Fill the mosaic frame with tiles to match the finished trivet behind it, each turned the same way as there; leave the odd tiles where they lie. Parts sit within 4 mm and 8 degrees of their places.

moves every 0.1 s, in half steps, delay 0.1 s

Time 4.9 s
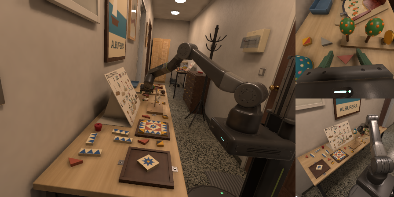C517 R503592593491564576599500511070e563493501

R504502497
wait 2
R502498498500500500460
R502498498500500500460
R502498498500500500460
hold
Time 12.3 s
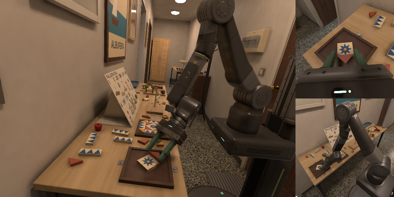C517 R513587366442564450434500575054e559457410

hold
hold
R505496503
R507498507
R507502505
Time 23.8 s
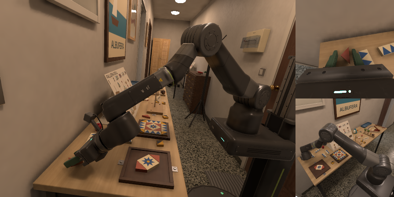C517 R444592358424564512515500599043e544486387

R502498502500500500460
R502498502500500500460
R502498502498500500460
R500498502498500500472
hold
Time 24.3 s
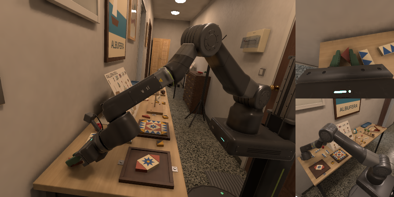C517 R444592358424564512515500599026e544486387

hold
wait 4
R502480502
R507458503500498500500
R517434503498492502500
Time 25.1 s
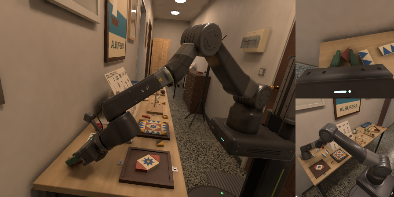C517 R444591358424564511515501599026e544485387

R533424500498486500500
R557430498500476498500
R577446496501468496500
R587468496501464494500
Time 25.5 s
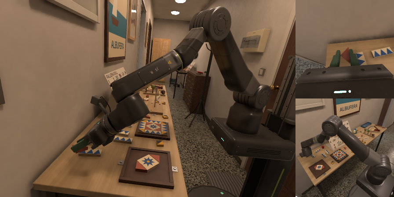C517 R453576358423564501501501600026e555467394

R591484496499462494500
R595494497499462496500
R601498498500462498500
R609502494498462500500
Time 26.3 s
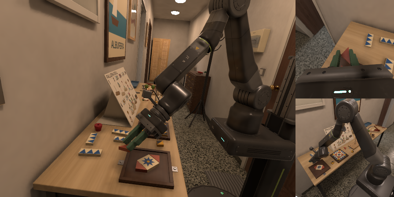C517 R496572355435564460449501586026e569450405

R597532495499474504500
R571546497500482500500
R543554500502488498500
R520548500501494496500
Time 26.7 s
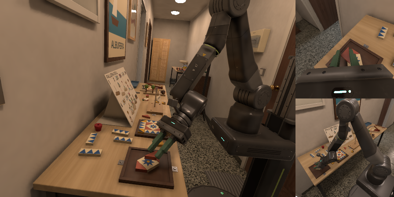C517 R514580354441563450436500577026e565454403

R508534501
R502518502
R502506502
hold
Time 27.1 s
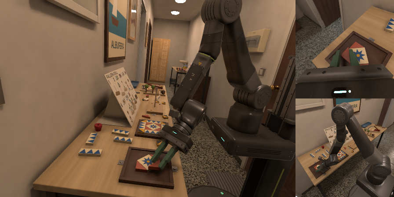C517 R515586353442564449434501575026e561458402

hold
R502502502
R502506502
R502506502
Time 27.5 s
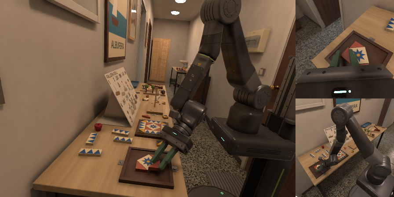C517 R515587353442564449434500575026e560458402

R501506504
R501508504
R502506502500498500510
R502502500
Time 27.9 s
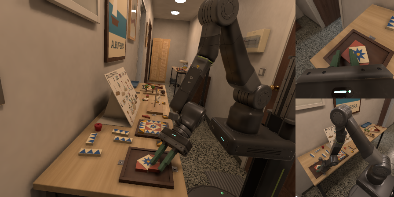C517 R515589354442564449434501575026e559460402

R502500502
hold
hold
hold
R502480502500502502500
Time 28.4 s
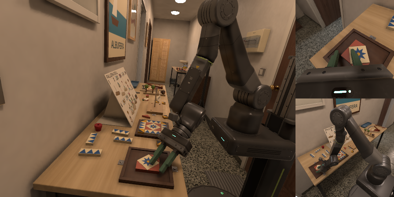C517 R515589354443564449434501575036e558460402

R501460506499502504518
R502440522497502507500
R500432545496502509500
R497442572497506507500
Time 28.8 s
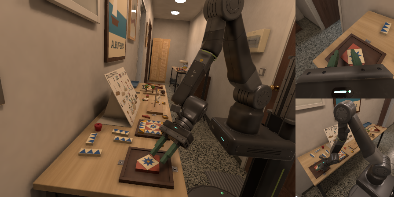C517 R515580357440561449435499576036e563455405

R495460594499508504500
R493476605498510502500
R494490609500510500500
R494498611500512498500
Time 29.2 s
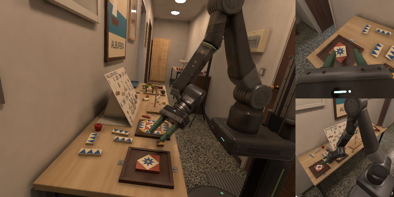C517 R514573377435559452440498580054e570447418

R494500611500512498500
R494500609500512498500
R494500609500512498500
R492498611500512500500
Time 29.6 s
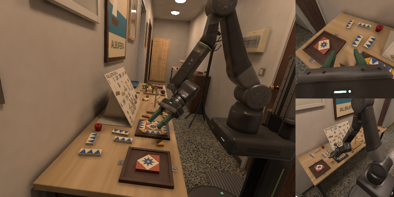C517 R513573401432560457446500584054e572446431

R492498611502512500500
R494500609502510502500
R494500609502508502500
R492500609502508502500
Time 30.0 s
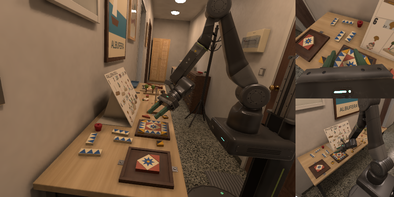C517 R512573425429559462453499588054e574445444

R492500609504508501500
R494502609506508499500
R493506607506506499500
R494518599504504499500
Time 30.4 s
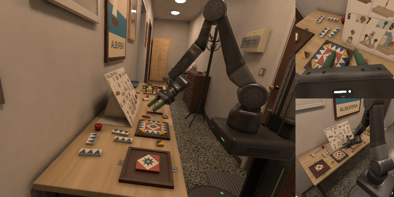C517 R511573449427560468457497590054e577446456

R493534587501502496500
R495544562501502494500
R497550537499502494500
R499544516499502494500
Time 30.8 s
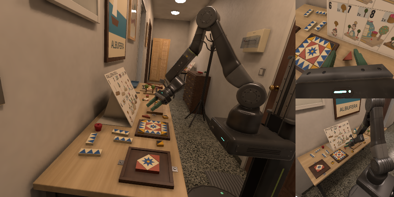C517 R510581465429563469458498591054e574452467

R501532506499500496500
R502516500500500498500
R502504498
hold
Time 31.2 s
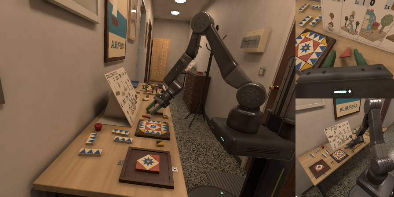C517 R509587467430564468459500591054e570458471

hold
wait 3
R503498495
hold
hold
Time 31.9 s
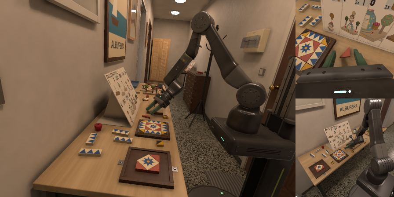C517 R509587467430564468459500591054e570458471

hold
R500510498
R499518496
R499522496
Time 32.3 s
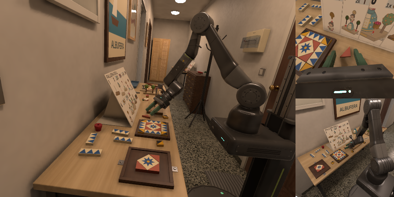C517 R509589467430564468459500591054e569458472

R502518498
R504514499
R502506498
R502502498
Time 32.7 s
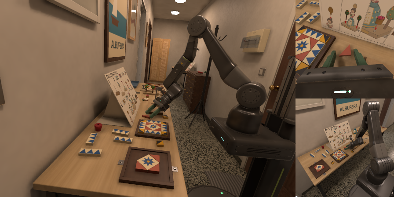C517 R509592466430564468459500591054e567462474

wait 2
R502498498500500500460
R502498498500500500460
R502498498500500500460
hold
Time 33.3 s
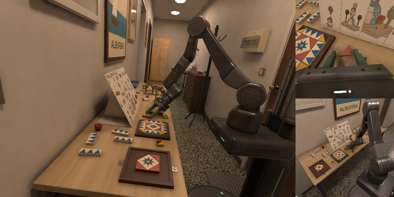C517 R509593466430564468459500591053e566462474

R502498498500500502460
R502500500500500502490
R502500500500500500490
R502498500500500500490
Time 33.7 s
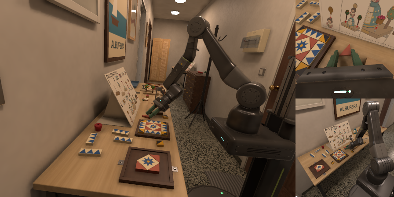C517 R509593466430564468459500591038e566462474

R502498498
hold
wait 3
R502480498
R503460495502498502500
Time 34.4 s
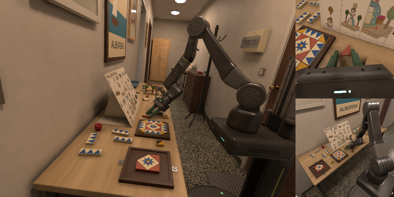C517 R509592466430564468459500591038e566462474

R504436487505496507500
R502422475506494511500
R499420449506486509500
R498430423503476508500
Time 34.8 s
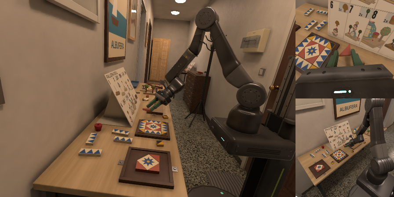C517 R509578463428561468456495589038e573453467

R498454401501470506500
R498476391498466502500
R497490385498464498500
R497496385497462496500
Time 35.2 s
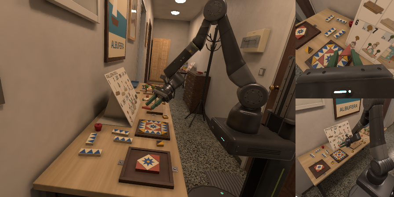C517 R508570441435560452437493577038e577446455

R498500387500462498500
R498500389500462498500
R498498389500462498500
R498498391500462500500
